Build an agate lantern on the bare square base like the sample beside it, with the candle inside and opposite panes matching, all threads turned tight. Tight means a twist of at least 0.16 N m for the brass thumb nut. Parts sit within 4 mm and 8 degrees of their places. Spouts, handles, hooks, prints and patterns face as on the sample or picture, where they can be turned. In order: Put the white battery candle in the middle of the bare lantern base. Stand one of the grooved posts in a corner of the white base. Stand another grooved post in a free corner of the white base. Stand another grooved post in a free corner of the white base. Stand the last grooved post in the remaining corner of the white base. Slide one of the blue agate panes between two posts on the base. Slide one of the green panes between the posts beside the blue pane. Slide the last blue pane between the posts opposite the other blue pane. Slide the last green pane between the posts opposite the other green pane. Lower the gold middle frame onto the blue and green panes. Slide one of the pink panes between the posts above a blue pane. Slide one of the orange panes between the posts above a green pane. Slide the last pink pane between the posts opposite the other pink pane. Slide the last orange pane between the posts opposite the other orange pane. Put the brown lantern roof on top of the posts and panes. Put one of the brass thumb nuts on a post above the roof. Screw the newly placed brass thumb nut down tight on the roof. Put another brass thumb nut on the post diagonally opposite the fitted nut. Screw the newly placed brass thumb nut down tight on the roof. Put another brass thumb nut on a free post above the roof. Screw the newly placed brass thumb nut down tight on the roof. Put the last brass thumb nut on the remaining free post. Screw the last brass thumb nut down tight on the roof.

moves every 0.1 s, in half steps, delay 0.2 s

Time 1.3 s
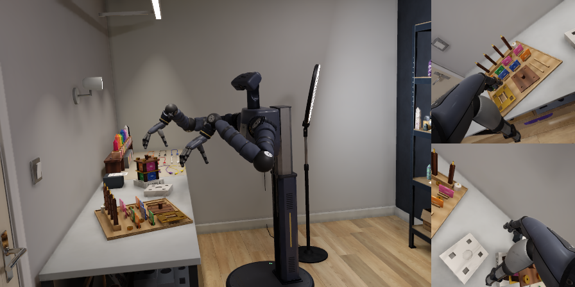C509 R408586811500600500403500477096t515488623i521606624m504606625r487607622l472604602e450568890 L468595720500600500597500523096t515512623i521394624m504394625r487393622l472396602e547592687

hold
R500496500 L500496500
R500488500e500488500 L500488500e500488500
R500478500e500478500 L500478500e502476500
R502468500e500468500 L500468500e502466500
R502458500e500460500 L502458502e498460500
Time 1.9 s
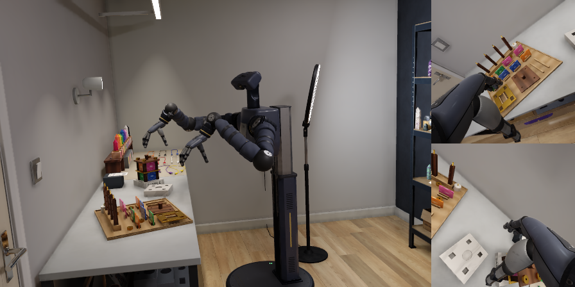C509 R408584811500600500403500478096t515488623i521606624m504606625r487607622l472604602e450565889 L468593720500600500597500523096t515512623i521394624m504394625r487393622l472396602e546589687

R500450500e500454500 L502448502e494456499
R500452502e500454500 L500450500e494458499
R500458500e500460500 L500458500e498462500
R500460500e500462500 L500462500e500462500
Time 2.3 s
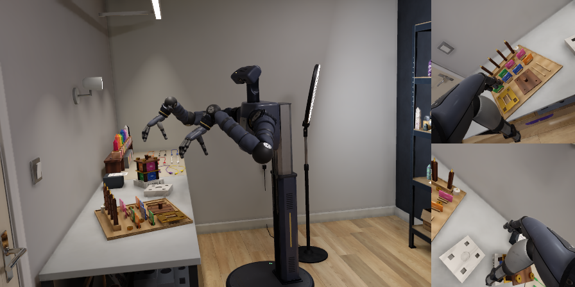C509 R408573811500600500403500477096t515488623i521606624m504606625r487607622l472604602e450556889 L468582720500600500597500523096t515512623i521394624m504394625r487393622l472396602e545580687

R500462500e500462500 L500464500e502462500
R500460500e500460500 L500462500e500462500
R500462500e500462500 L500462500e500462500
R502464500e500464500 L500462500e500462500
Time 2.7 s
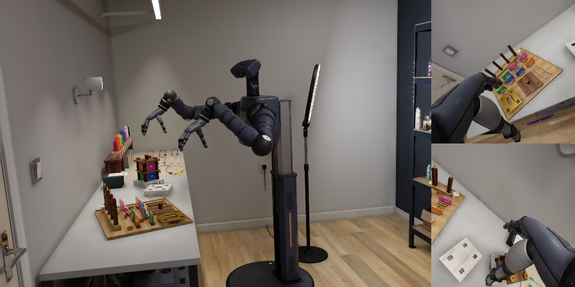C509 R408565811500600500403500478096t515488623i521606624m504606625r487607622l472604602e450547889 L468574720500600500597500523096t515512623i521394624m504394625r487393622l472396602e545571687

R502462500e500462500 L500460500e500462500
R500462502e500460502 L500462500e502460500
R500460502e500460500 L500462500e502460500
R500460500e500460500 L502460502e500460500
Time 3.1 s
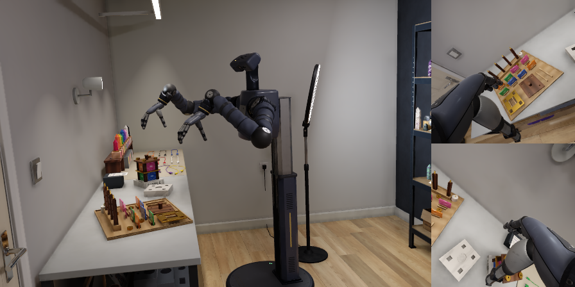C509 R408556811500600500403500478096t515488623i521606624m504606625r487607622l472604602e450538889 L468565720500600500597500523096t515512623i521394624m504394625r487393622l472396602e545563687

R500460500e500460500 L502460502e500460500
R500460500e500460500 L500460500e500460500
R500460500e500460500 L500460500e500460500
R500460500e500460500 L500460500e500460500
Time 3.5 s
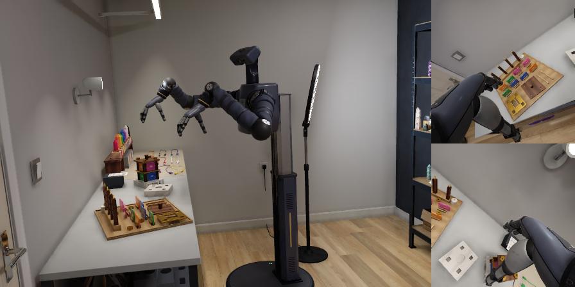C509 R408547811500600500403500478096t515488623i521606624m504606625r487607622l472604602e450530889 L468556720500600500597500523096t515512623i521394624m504394625r487393622l472396602e545554687

R500460500e500462500 L500460500e500460500
R502464500e500462500 L500464500e502462500
R502472500e500466502 L500472500e506464501
R500482500e500478502 L500482500e508474501
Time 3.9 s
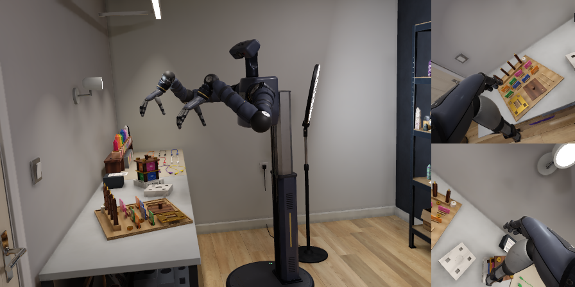C509 R408539811500600500403500477096t515488623i521606624m504606625r487607622l472604602e450521889 L468548720500600500597500523096t515512623i521394624m504394625r487393622l472396602e546545687

L502492500
R500498500
hold
hold
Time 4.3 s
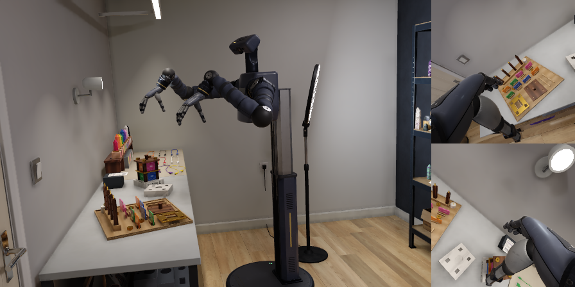C509 R408537811500600500403500477096t515488623i521606624m504606625r487607622l472604602e450518890 L468546720500600500597500523096t515512623i521394624m504394625r487393622l472396602e547542687

hold
hold
B500500505
B500500513
R500500500 B500500522
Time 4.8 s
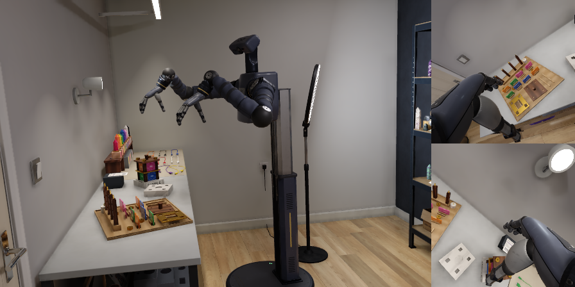C509 R408536810500600500403500477096t515488623i521606624m504606625r487607622l472604602e450518889 L468546720500600500597500523096t515512623i521394624m504394625r487393622l472396602e547542687

R501500496 B500500531
B500500540
R502498496 L502498496 B500500548
B500500554
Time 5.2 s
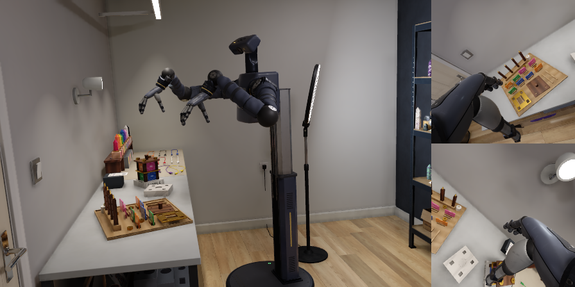C509 R409537799500600500405500470096t515488623i521606624m504606625r487607622l472604602e444518879 L476546714500600500595500530096t515512623i521394624m504394625r487393622l472396602e560542686

B500500560
L502500500 B500500566
R502500498 B500500571
B500500575
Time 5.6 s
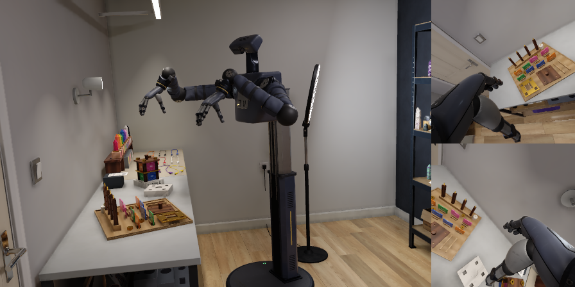C509 R416537773500600500411500454096t515488623i521606624m504606625r487607622l472604602e436518856 L496545700500600500589500546096t515512623i521394624m504394625r487393622l472396602e585542688

B500500578
B500500580
B500500580
L502498502 B500500580
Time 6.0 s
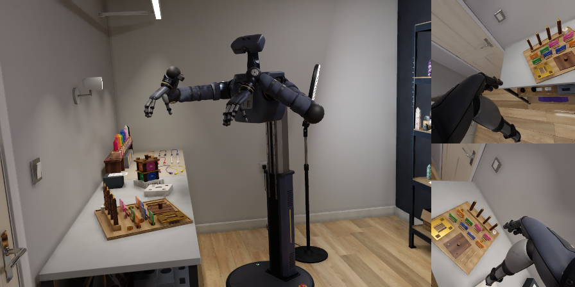C509 R432537740500600500424500435096t515488623i521606624m504606625r487607622l472604602e432518826 L527546688500600500576500565096t515512623i521394624m504394625r487393622l472396602e616542698

R500498502 B500500580
B500500578
B500500574
B500500570
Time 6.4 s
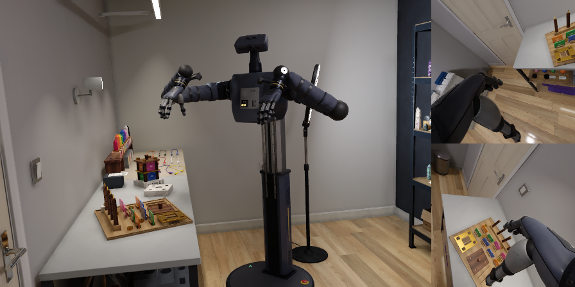C509 R456537711500600500442500418096t515488623i521606624m504606625r487607622l472604602e436518795 L561545684500600500558500582096t515512623i521394624m504394625r487393622l472396602e645542715

B500500565
B500500559
L498500502 B500500552
R498500502 B500500544
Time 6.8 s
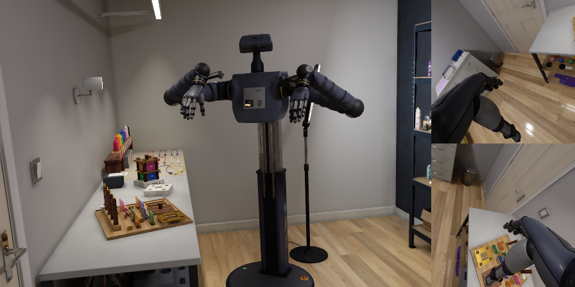C509 R482536692500600500461500408096t515488623i521606624m504606625r487607622l472604602e444518770 L590545687500600500539500592096t515512623i521394624m504394625r487393622l472396602e665542734

R496500501 B500500537
B500500529
L496498499 B500500520
R498500502 B500500510
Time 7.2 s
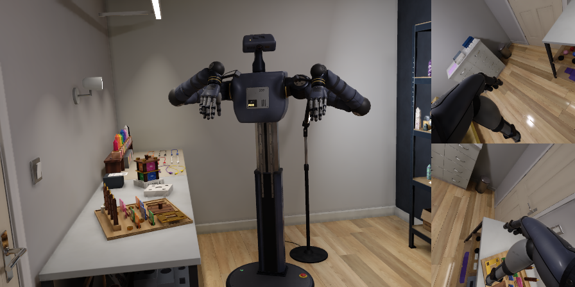C509 R499536683500600500473500404096t515488623i521606624m504606625r487607622l472604602e451518757 L608546692500600500527500596096t515512623i521394624m504394625r487393622l472396602e675542747

R496500501 L496500499 B502500503
B507500502
B515500505
R499502496 B524500510
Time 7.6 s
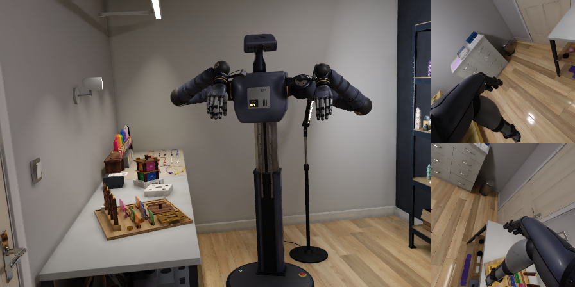C509 R503536681500600500476500403096t515488623i521606624m504606625r487607622l472604602e452518753 L611545693500600500524500597096t515512623i521394624m504394625r487393622l472396602e676542748

B532500513
B540501516
B546501518
B552501519
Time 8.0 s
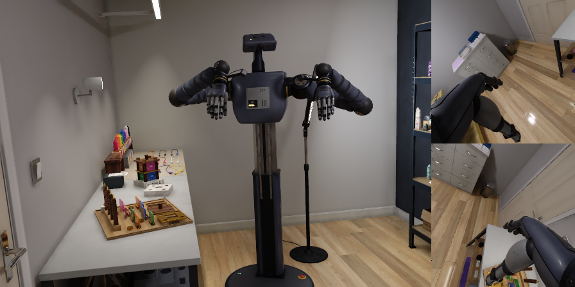C509 R504536669500600500479500402096t515488623i521606624m504606625r487607622l472604602e451518736 L612545684500600500521500598096t515512623i521394624m504394625r487393622l472396602e675542739

B557501520
R500500498 B561501523
B563502524
R502502496 B565502525
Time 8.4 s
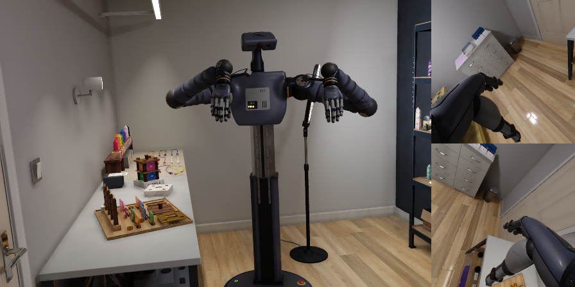C509 R509536642500600500485500401096t515488623i521606624m504606625r487607622l472604602e452518706 L615545664500600500515500599096t515512623i521394624m504394625r487393622l472396602e675542722

B566502524
B566501524
B564502524
L500498502 B561502524
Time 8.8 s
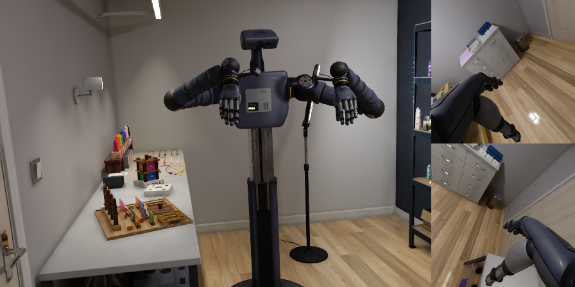C509 R518537610500600500493500400096t515488623i521606624m504606625r487607622l472604602e455518669 L622546640500600500507500600096t515512623i521394624m504394625r487393622l472396602e677542703

B557501521
B552501517
B546501518
B540501516
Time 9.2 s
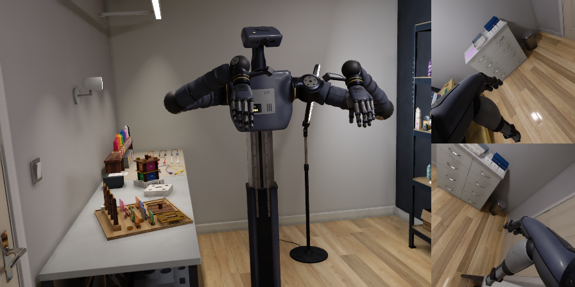C509 R527537581500600500499500400096t515488623i521606624m504606625r487607622l472604602e461518637 L629546618500600500501500600096t515512623i521394624m504394625r487393622l472396602e679542686

R497496506 L499498506 B532501511
B524500508
B516500505
B508500503
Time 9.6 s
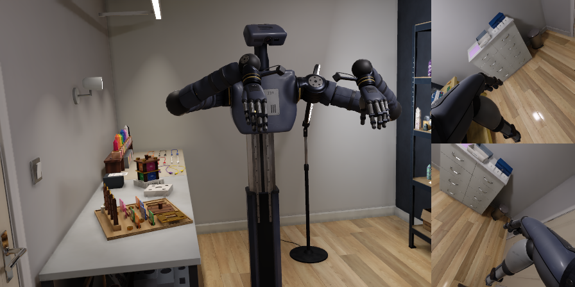C509 R534537563500600500504500400096t515488623i521606624m504606625r487607622l472604602e465518619 L635546605500600500496500600096t515512623i521394624m504394625r487393622l472396602e681542677

hold
hold
L499498504
hold
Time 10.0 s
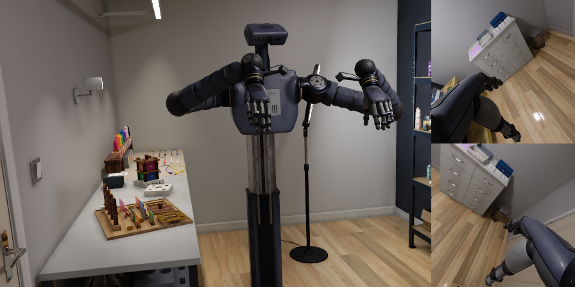C509 R535536561500600500504500400096t515488623i521606624m504606625r487607622l472604602e465518617 L635546603500600500495500600096t515512623i521394624m504394625r487393622l472396602e682542675

hold
hold
hold
hold
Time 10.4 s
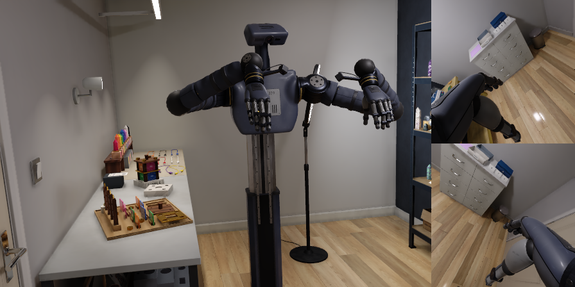C509 R535536561500600500505500400096t515488623i521606624m504606625r487607622l472604602e465518617 L635546603500600500495500600096t515512623i521394624m504394625r487393622l472396602e682542675

hold
hold
Ri501500500r500487501l500497502
Ri502500500m501500500r500460494l502476507
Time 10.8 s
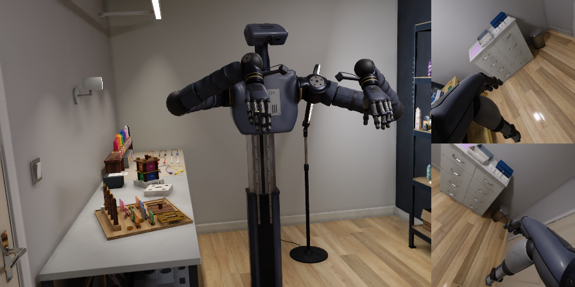C509 R535536561500600500505500400096t515488623i521606624m504606625r487607622l472604602e465518617 L635545604500600500495500600096t515512623i521394624m504394625r487393622l472396602e682542675

Rm502500500r502439468l506444494
Ri502500500m502500500r503448451l507438465
Rr502474452l505460454
Rr501494473l502489463
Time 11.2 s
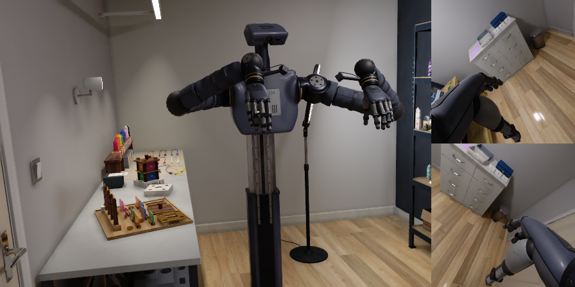C509 R535536561500600500505500400096t515488623i523605624m505606625r488554605l475563606e465518617 L635546604500600500495500600096t515512623i521394624m504394625r487393622l472396602e682542675

Rl500500487
Rl501500497
Rr500500499l501500498e506520499
Rl501500498e523546495
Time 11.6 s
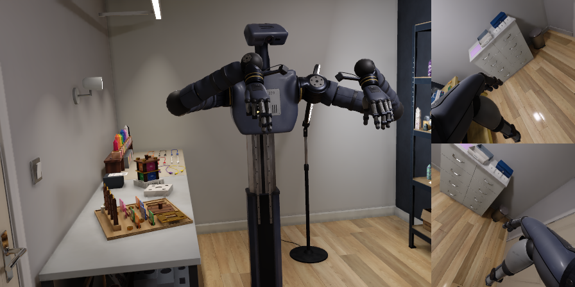C509 R535536561500600500505500400096t515488623i524605624m506606625r490540567l479538562e465518617 L635545604500600500495500600096t515512623i521394624m504394625r487393622l472396602e682542675

Re533558494
Rl500501499e537560497
Re540558499
Re546554500
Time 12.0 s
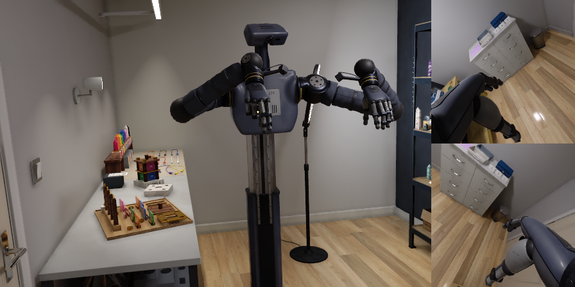C509 R535536561500600500505500400096t515488623i524605624m506606625r490540566l479538561e471529616 L635545604500600500495500600096t515512623i521394624m504394625r487393622l472396602e682542675

Re548552502
Re550548504
Re536530503
hold
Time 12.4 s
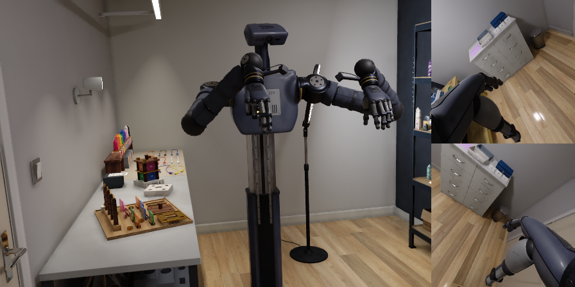C509 R535536561500600500505500400096t515488623i524605624m506606625r490540566l479539560e482541616 L635545604500600500495500600096t515512623i521394624m504394625r487393622l472396602e682542675

hold
hold
R483506504t500508501i500489501m500492500e475500505
R465514508t500512501i500485501m500488500e450498510
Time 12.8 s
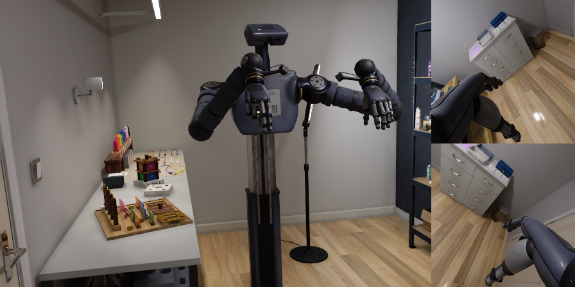C509 R535536561500600500505500400096t515488623i524605624m506606625r490540566l479539560e483542617 L635546604500600500495500600096t515512623i521394624m504394625r487393622l472396602e682542675

R444522513500502500500t500512501i500486500m500488500e425498517
R427528517500504500500t500512500i500489500m500488500e408496527
R413532521500506500500t500513500i500489500m500488500e392492539
R406536524500508498500t500512500i500494500m500488500e383482550
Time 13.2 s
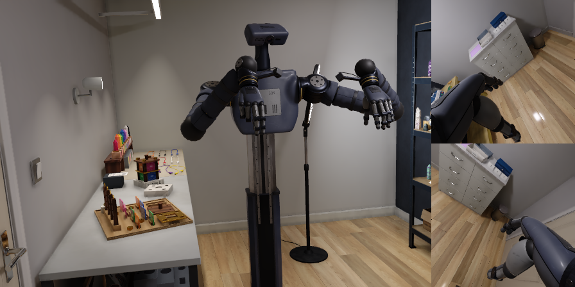C509 R526540563500600500504500400077t515500624i524590625m506594625r490540566l479539560e468542620 L635546604500600500495500600096t515512623i521394624m504394625r487393622l472396602e682542675

R403538530500512498500t500505500i500495500m500495500e384474560
R405536532502514500500t500499500i500499500e397476566
R407534535502518500500t500503500i500496500m500499500r500500499l500500499e417494568
R407536537500520500500t500502500i500499500m500497500e430506572
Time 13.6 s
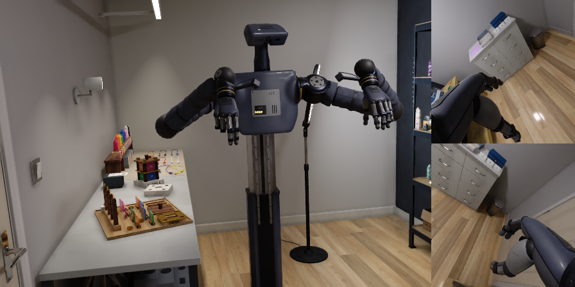C509 R506548569500600499496499400056t515511624i524581625m506583625r490540566l479539560e443537633 L635545604500600500495500600096t515512623i521394624m504394625r487393622l472396602e682542675

R406534541500520500500t500503500i500498500m500498500
R408534543500520500500t500507499i500497499m500495499r500501498l500500498
R410534545500522500500t500501500i500501500m500499500r500500501l501500500
R409532547502522500500r500500501l500500501
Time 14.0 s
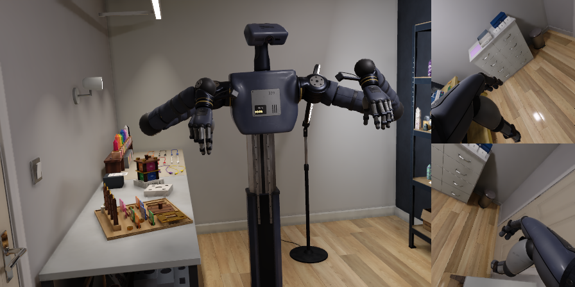C509 R485556577500600499481499402052t515513624i524579625m506581625r490540565l479539559e428537650 L635546604500600500495500600096t515512623i521394624m504394625r487393622l472396602e682542675

R411530549502520500500
R413530551500520500500
R414530556500522500500t500499500
R414528558500522500500
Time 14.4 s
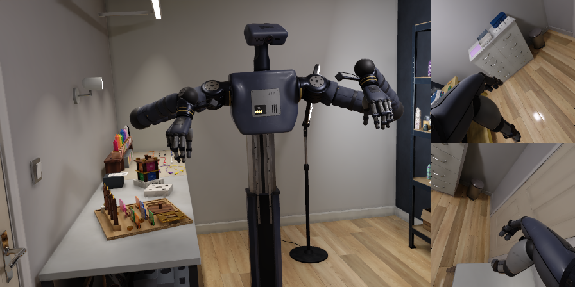C509 R465563588500600500466500406051t515514624i524580625m506580625r490540566l478539560e417529671 L635545604500600500495500600096t515512623i521394624m504394625r487393622l472396602e682542675

R416528560500520500500
R419528564502520500500
R421526567502522502500
R421524567500522502500
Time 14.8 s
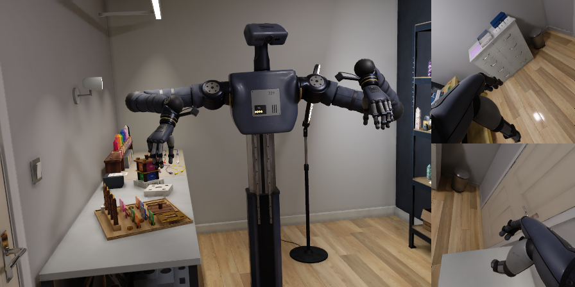C509 R446570601500600500451500413052t515514624i524580625m506580625r490540566l478539560e412508691 L635545604500600500495500600096t515512623i521394624m504394625r487393622l472396602e682542675

R421524569500522500500
R424524571500520500500e521438557
R426522573500520500500e524450551
R428522578500522500500e524456547
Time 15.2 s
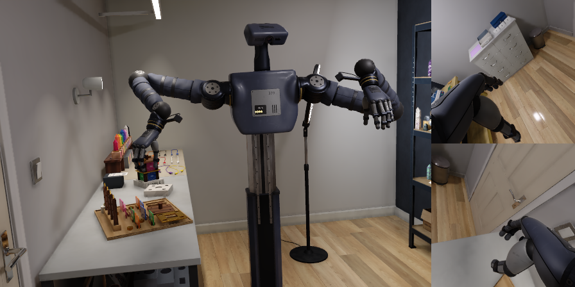C509 R429575616500600500438500422052t515514624i524580625m506580625r490540566l478539560e416491704 L635545604500600500495500600096t515512623i521394624m504394625r487393622l472396602e682542675

R430520578500522500500e525460543
R432518578500520500500e523470541
R433518582502520500500
R433518582502522500500
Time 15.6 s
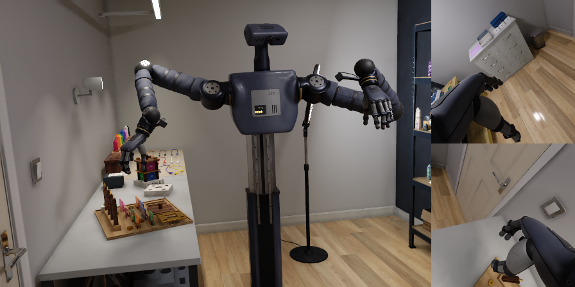C509 R413580632500600499426500433052t515514624i524580625m506580625r490540566l478539560e422482714 L635545604500600500495500600096t515512623i521394624m504394625r487393622l472396602e682542675

R437518585502522502500
R439516585500520502500
R441514587500516500500
R440514589500514500500
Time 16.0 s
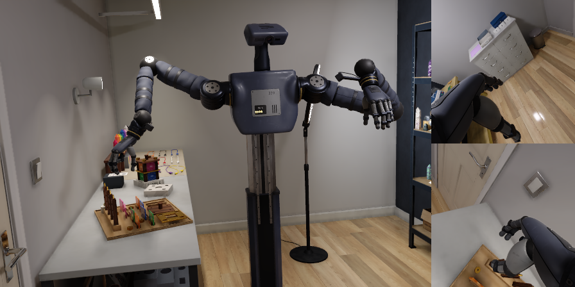C509 R399584651500600500416500446052t515514624i524580625m506580625r490540566l478539560e426479722 L635545604500600500495500600096t515512623i521394624m504394625r487393622l472396602e682542675

R442514589500512500500
R447512586500510500500
R454508579502506500500
R463508568502504500500e514508530
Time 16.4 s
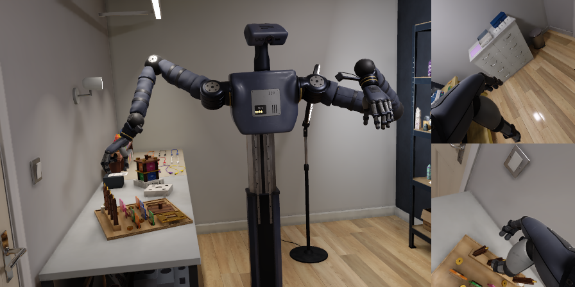C509 R386587670500600499411500454052t515514624i524580625m506580625r490540566l478539560e430478730 L635545604500600500495500600096t515512623i521394624m504394625r487393622l472396602e682542675

R474506549e512514532
R482502532e508510519
R492500515e503502506
R498500504e500500502
